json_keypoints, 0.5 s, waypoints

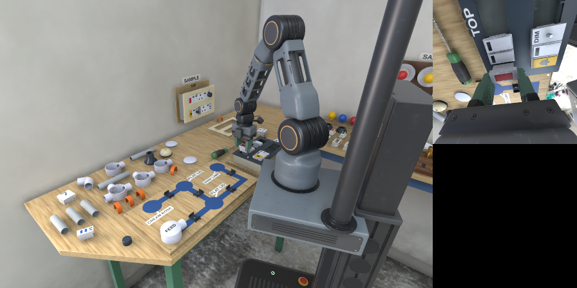R 287 -235 99, 0 0 -100, -92 38 0, 45. Base. Camera 100 751 626, 27 -84 -46, -95 -30 0
{"arm": {"points": [287.2, -234.9, 218.9, 316.9, -247.6, 98.9, 257.1, -222.9, 98.9]}, "base": [0.0, 0.0, 0.000]}

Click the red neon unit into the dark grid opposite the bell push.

{"arm": {"points": [287.2, -234.9, 204.9, 310.9, -245.2, 84.9, 263.1, -225.4, 84.9]}}
